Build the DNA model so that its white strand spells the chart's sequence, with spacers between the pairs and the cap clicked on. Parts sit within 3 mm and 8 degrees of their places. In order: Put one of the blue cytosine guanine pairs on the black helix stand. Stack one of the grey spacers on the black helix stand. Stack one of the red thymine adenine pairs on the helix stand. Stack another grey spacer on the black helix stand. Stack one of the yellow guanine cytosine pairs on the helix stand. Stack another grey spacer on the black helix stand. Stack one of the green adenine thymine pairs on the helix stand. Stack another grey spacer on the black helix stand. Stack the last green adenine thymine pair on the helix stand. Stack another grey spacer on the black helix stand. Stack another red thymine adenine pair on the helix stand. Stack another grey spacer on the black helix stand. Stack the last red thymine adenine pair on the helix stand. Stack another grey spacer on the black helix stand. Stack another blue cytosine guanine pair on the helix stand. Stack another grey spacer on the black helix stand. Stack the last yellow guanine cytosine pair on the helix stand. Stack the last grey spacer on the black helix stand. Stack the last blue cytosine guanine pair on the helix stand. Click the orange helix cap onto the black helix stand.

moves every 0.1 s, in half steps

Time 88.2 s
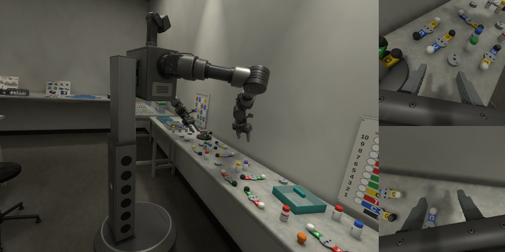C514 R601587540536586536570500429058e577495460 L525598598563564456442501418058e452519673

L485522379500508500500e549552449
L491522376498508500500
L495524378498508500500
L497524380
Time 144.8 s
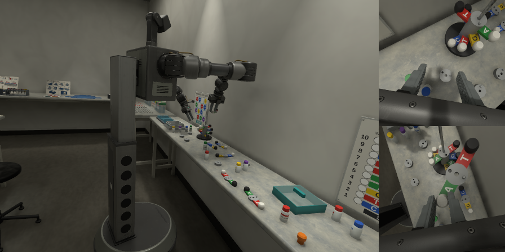C514 R550553596486592538594501534024e579484509 L516587659552584482467500406058e424507685

R460478608500474500500e464468608
R463484598502480498500
R468490582502488500500
R475496563502494500500
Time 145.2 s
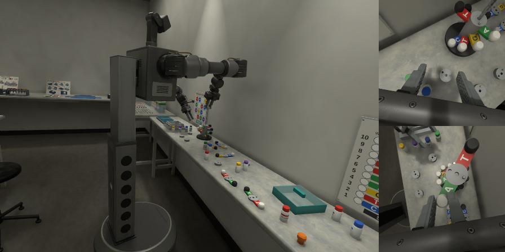C514 R543550614482591536589500545024e572479528 L516587659552584482467500406058e424507685

R484500543
R489500527
R495500512
hold
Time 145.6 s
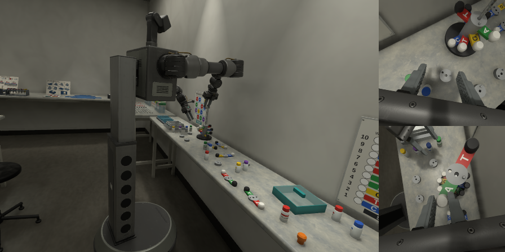C514 R541550619481591536589500545024e568479534 L516587659552584482467500406058e424507685

hold
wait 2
R500504500
R502506500498500498500
R502510498
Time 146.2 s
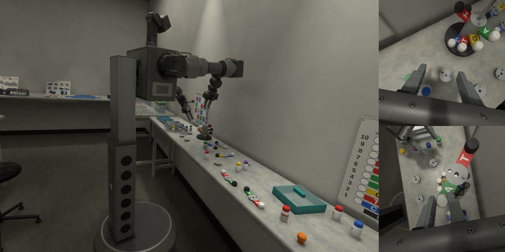C514 R541551619482591536589500545024e568480535 L516587659552584482467500406058e424507685

R500510498
R498510500
R500508500
R500506500
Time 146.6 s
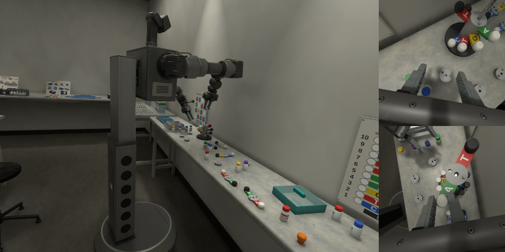C514 R542553619482592535589500545024e568480535 L516587659552584482467500406058e424507685

R500506498
R500508498
R500510498
hold
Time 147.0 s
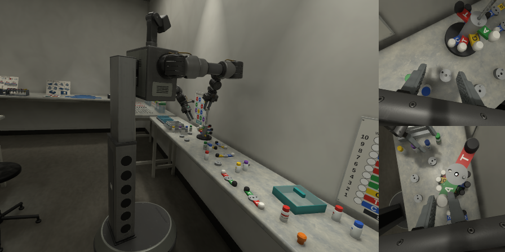C514 R541554619482592535589500545024e568482535 L516587659552584482467500406058e424507685

hold
hold
R500508500
R500520500
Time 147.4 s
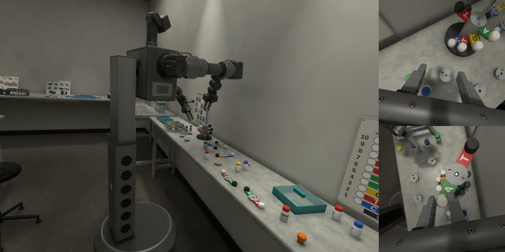C514 R541555619482592535589500545024e568482535 L516587659552584482467500406058e424507685

R500544500
R500564500
R500588500
R500600500
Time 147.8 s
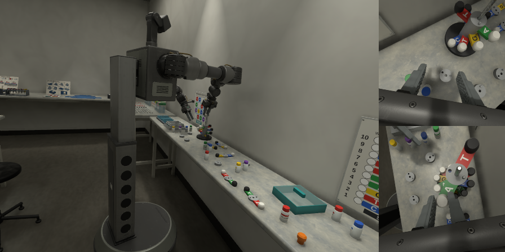C514 R541569619482592535589500546024e568489536 L516587659552584482467500406058e424507685

R500598500
R500582500
R500558500
R500536498
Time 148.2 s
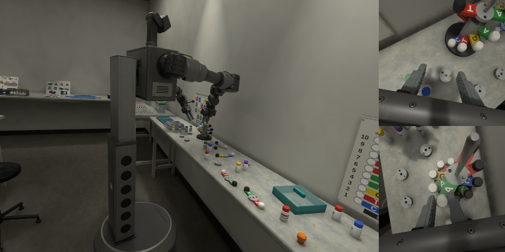C514 R541583619482592535589500545024e566500537 L516587659552584482467500406058e424507685

R500520498
R500512500
R500510500
R500508500
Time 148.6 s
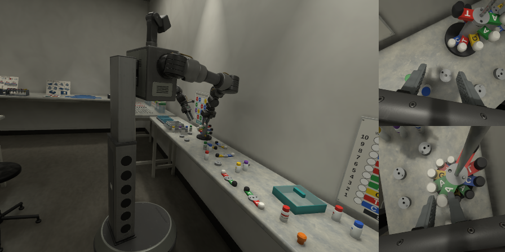C514 R541586619482592535589500545024e566502537 L516587659552584482467500406058e424507685

hold
R500502500
hold
hold
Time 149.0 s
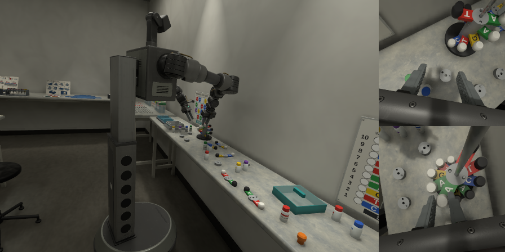C514 R541586619482592536589500545024e566503537 L516587659552584482467500406058e424507685

R500500500500500500515
hold
hold
hold
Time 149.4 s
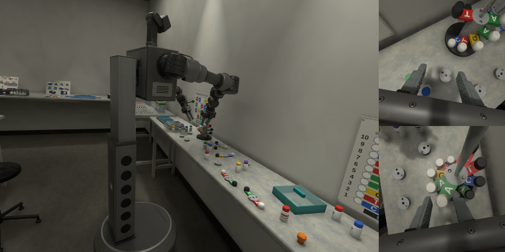C514 R541586619482592536589500545039e566503537 L516587659552584482467500406058e424507685

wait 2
R502494498
R504484494
R507472486
R511462477
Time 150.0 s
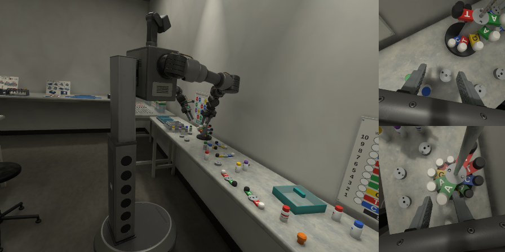C514 R542584618482592536589500546039e567501535 L516587659552584482467500406058e424507685

R524470459500510500500
R538488432500528502500
R551510409502548502519
R559520403504562502500
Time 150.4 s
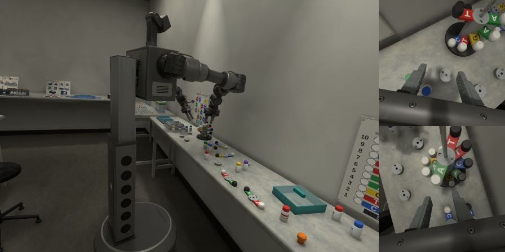C514 R548581607488591539595500531041e573500523 L516587659552584482467500406058e424507685

R561526402506572502500
R559528405506576502500
R557528405506578500500e513526413
R559528405504578498500e510518425
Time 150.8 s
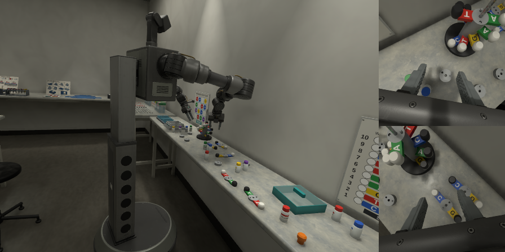C514 R560586588508590543598500482058e578506503 L516587658552584482467500406058e424507685

R559530401504576498500
R560532398504576498500 L500500500
R558534397504578498500
R558534399504578498500
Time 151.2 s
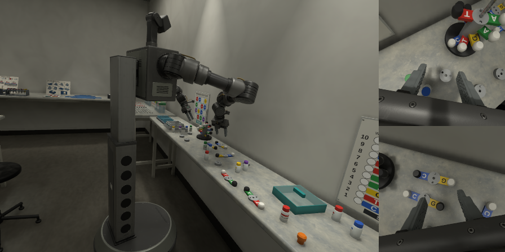C514 R571592569530588536577500436058e578510490 L516587659552584482467500406058e424507685

R556532399502578496500
R556532399502578496500
R554532399502578496500e498506496
R553532401500576496500e501492516
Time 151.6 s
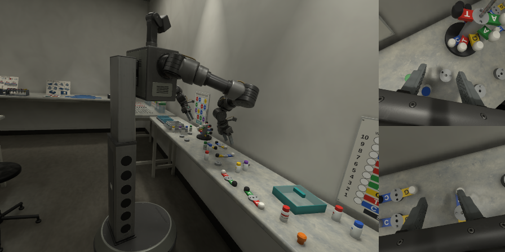C514 R582598549546587518536501407058e578514485 L516587659552584482467500406058e424507685

R551530403500578494500e508474536
R547528405500578494500e507470546
R547528405498578494500e507468546
R545526407496574496500e506472536
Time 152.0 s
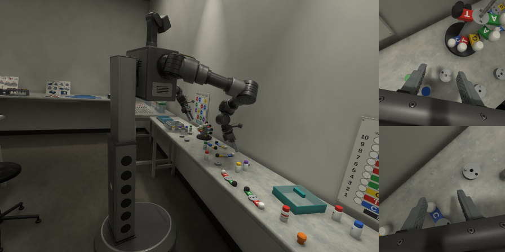C514 R591604531552585493486501401058e579509491 L516587659552584482467500406058e424507685

R543524413498564496500e503484518
R538520424498548498500
R529516440498528498500
R520510461500514500500
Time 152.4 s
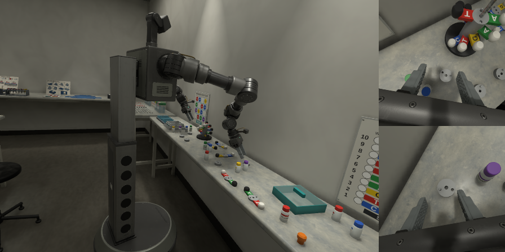C514 R598608516548584475454500411058e579507491 L516587659552584482467500406058e424507685

R511504477
hold
R500500498
hold
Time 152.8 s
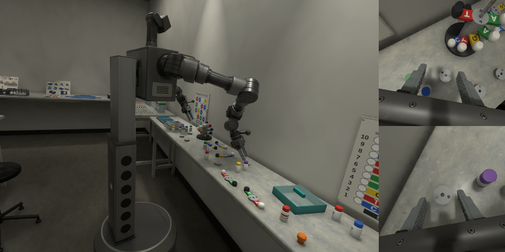C514 R600608513548584474452500412058e579508489 L516587659552584482467500406058e424507685

hold
R506506496
R512514493
R515524489
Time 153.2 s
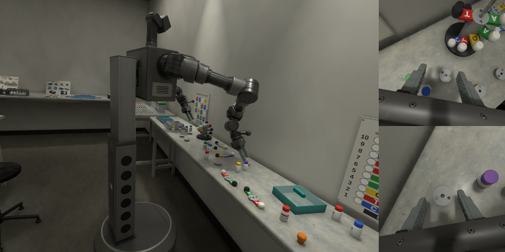C514 R601610513548584474452500412058e579508488 L516587659552584482467500406058e423507685

R515528489
R512526493
R506522496
R500518500
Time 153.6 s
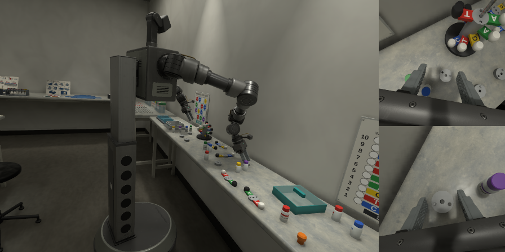C514 R603615511547584474452500412058e578511487 L516587659552584482467500406058e423507685

R500514500
hold
hold
hold
R498500500498500500478
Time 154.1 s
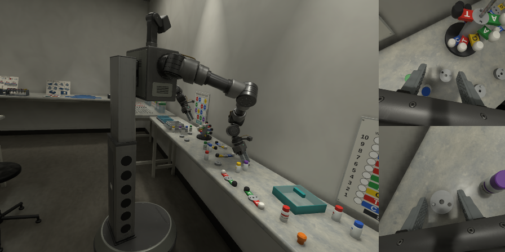C514 R603616511548584474452500412058e578512488 L516587659552584482467500406058e423507685

hold
R500500502
hold
hold
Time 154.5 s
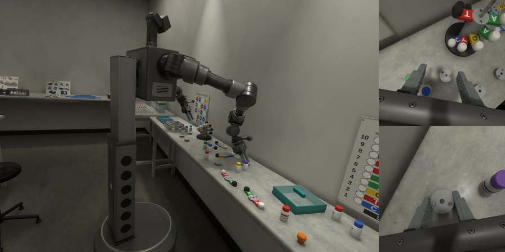C514 R603616511548584473452499412041e578512489 L516587659552584482467500406058e424507685

hold
R500500500500498500494
hold
hold
R500488500
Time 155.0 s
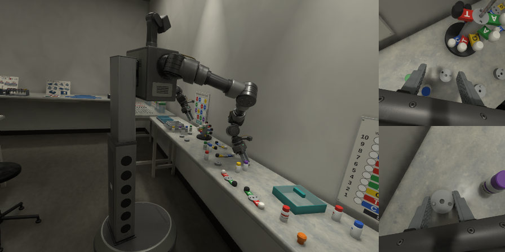C514 R603616511548584474453499412041e578512488 L516587659552584482467500406058e424507685

R498474502
R493462516500496500500
R484458537500488500500e507470520
R470452568500472500500
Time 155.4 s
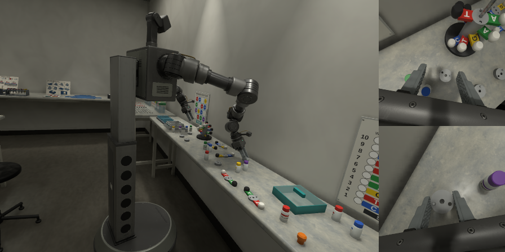C514 R601609516549584477457500410041e579509489 L516587658552584482467500406058e424507685

R461446592500456500500
R454446609500444500500
R454448609500436500500
R452448611500432500500
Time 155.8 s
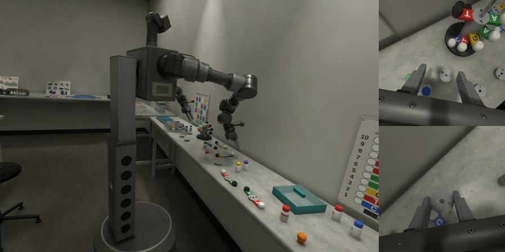C514 R593599536554584496493499400041e580503497 L516587659552584482467500406058e424507685

R452446611502432500500e502460528
R450444611502432500500e501456526
R448446609500432500500
R446444611500432500500
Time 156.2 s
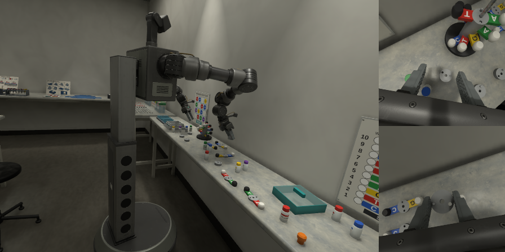C514 R583589557551584520537499407041e580495502 L516587659552584482467500406058e424507685

R446442607500434500500
R446438607502434500500
R446438605502434500500e497458514
R446436605502434500500e495460514
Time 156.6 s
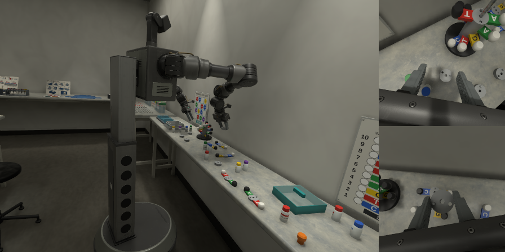C514 R573578577538584540573499432041e580488505 L516587658552584482467500406058e424507685

R446436603500432500500e495460518
R444438601500432502500e495466524
R446436603500432502500
R444438601500432500500
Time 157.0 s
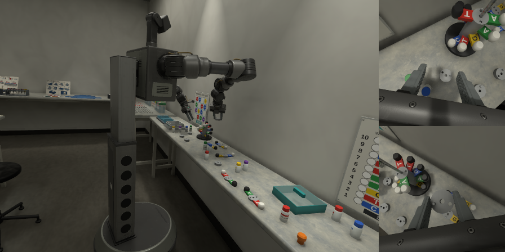C514 R562566597517584552595500470041e578481510 L516587659552584482467500406058e424507685

R443440599500432500500
R444444601502432500500
R446446603502436500500
R451458597500446500500
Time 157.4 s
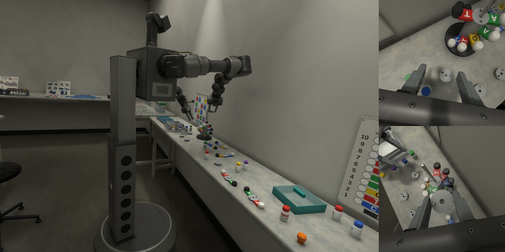C514 R552555616493584554599500513041e575476521 L516587659552584482467500406058e424507685

R457466591500458500500e460478580
R464478578500474500500
R473488564500486500500
R482498543
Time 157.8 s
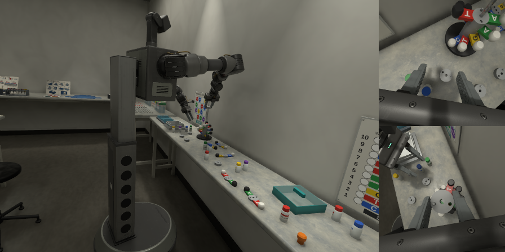C514 R545551630484584552596500529041e568473535 L516587659552584482467500406058e424507685

R491500527502498500500
R497500512
hold
hold
hold
